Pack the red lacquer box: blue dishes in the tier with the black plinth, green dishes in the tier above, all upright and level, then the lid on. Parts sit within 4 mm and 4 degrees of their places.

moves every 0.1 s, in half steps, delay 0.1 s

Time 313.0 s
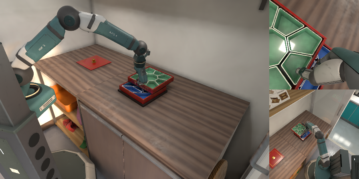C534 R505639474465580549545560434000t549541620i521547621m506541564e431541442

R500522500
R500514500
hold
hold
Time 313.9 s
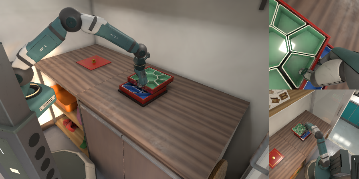C534 R506643475466580549546560434000t542545620i521548622m506541564e432543442

Rt484523489
Rt484523489i500497498
Ri500495498
Ri500493497
Rt484521489i500491497
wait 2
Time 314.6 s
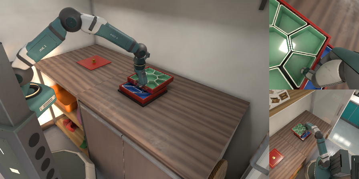C534 R505643475465580549546560435000t541548618i520549622m506541564e432543442

R492502488i500491496
R484502482i500491495
R481502479i499490494
R482502480i498491494
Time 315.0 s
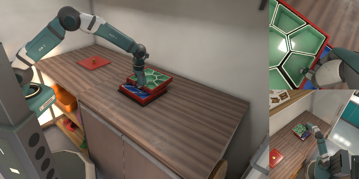C534 R503643473465580549546560435000t543547618i522548622m506541564e431541442

R482500480
R479502478i499491494
R482502478i500491495
R482502478i501490496
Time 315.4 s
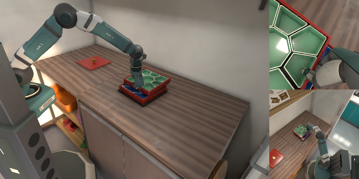C534 R500643470465580549546560435000t539549618i518548620m506541564e429538440

R484504479i502492497
R481504479i502492497
R481504479i502492497
R484504482
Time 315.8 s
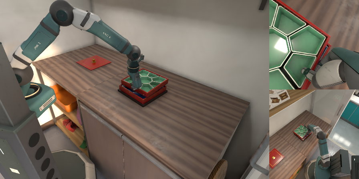C534 R496643466465580549546560435000t539549618i519548622m506541564e427535438

R490502487i501491496
hold
Ri501491495
hold
